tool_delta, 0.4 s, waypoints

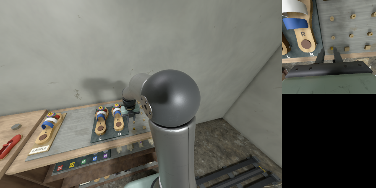R -67 533 411, 0 100 0, 97 0 24, 29. Base. Camera 624, 0 60 80, 100 0 0

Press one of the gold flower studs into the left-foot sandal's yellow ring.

R476514539500500500500
